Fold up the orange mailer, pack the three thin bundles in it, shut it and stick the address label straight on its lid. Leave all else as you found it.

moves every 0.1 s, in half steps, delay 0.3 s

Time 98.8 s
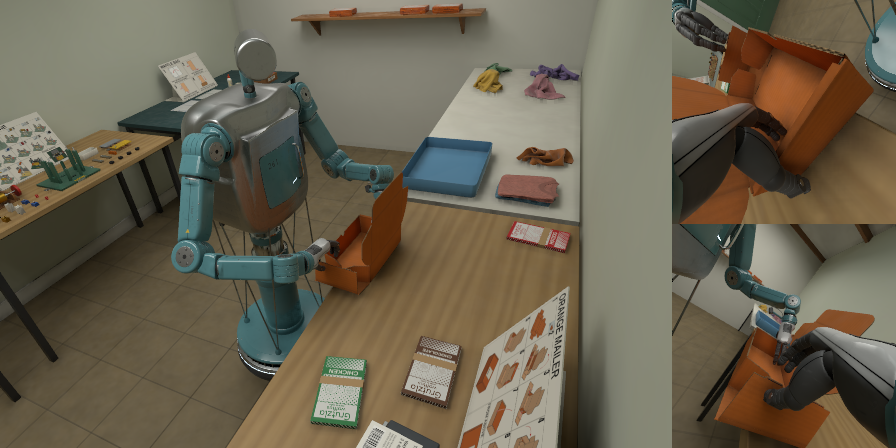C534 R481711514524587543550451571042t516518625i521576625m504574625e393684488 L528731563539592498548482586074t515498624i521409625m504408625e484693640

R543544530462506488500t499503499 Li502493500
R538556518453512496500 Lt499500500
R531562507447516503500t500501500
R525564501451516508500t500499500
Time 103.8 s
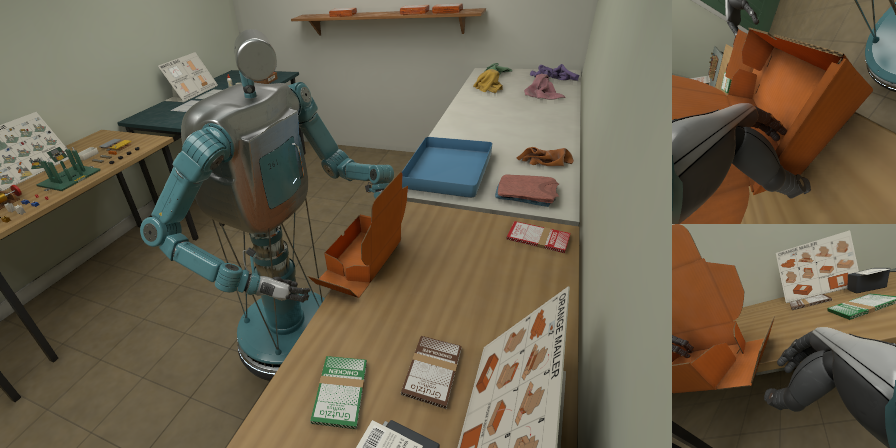C534 R454728500557558558572500430040t515519624i521574625m504574625e349681522 L528731563539592497548482586074t516498624i521408626m504408625e484693640

R602462521473470519500
R611490528474468517500
R596518527476472516500
R572540526480480511500
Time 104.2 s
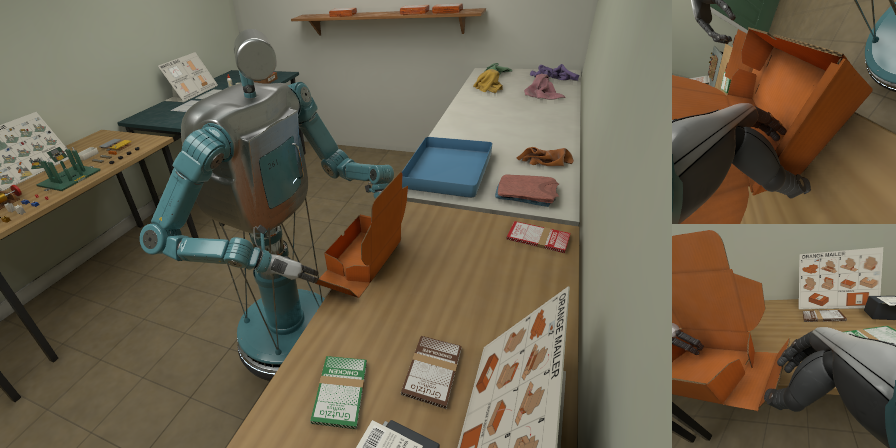C534 R469711502534577553584500446040t515519624i521574625m504574625e362685507 L528731563539592498548482586074t516498624i521408625m504408625e484693640

R542558521486488506500
R520568517491496503500 Li502492500
R516562524495500503500
R521550536495500503500
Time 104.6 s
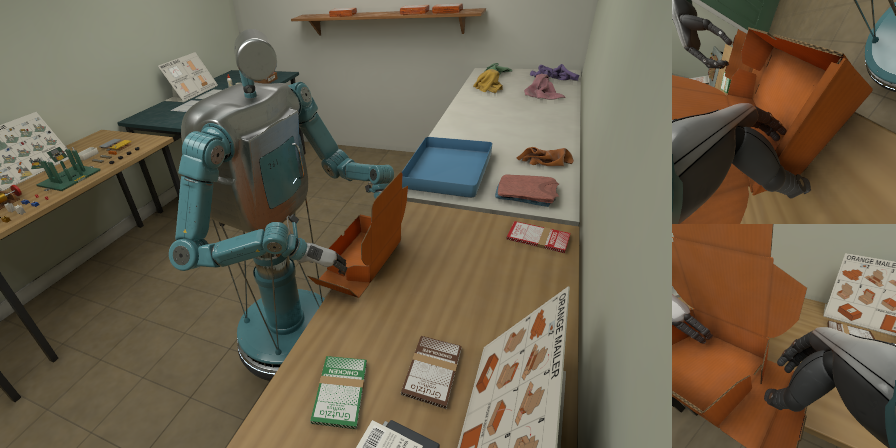C534 R484716507520587546591500459040t515519624i521574625m504574625e381690501 L528731563539592498548482586074t516498624i521408625m504408625e484693640

R529528549
R534510559
R538502562 Li502491499
R536500559
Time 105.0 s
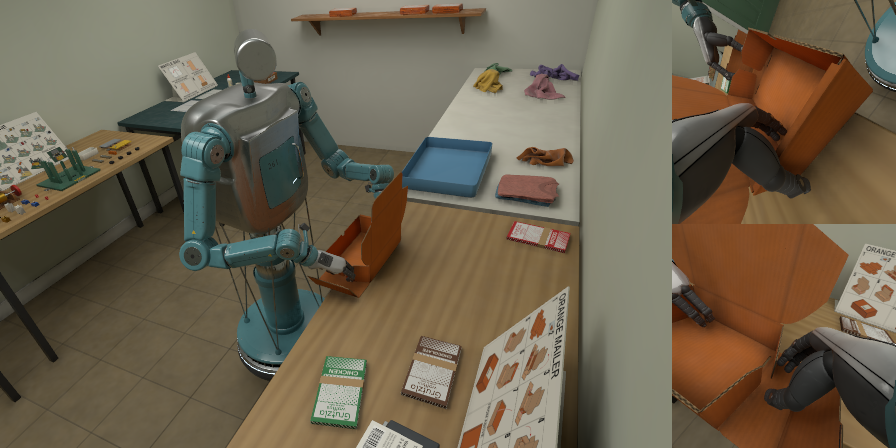C534 R487728513518589542592501460040t515519624i521574625m504574625e385694508 L528731563539592497548482586074t516498624i521409626m504408625e484693640

R524500539
R507502511t500500501
R490502478i499500500
R476500455
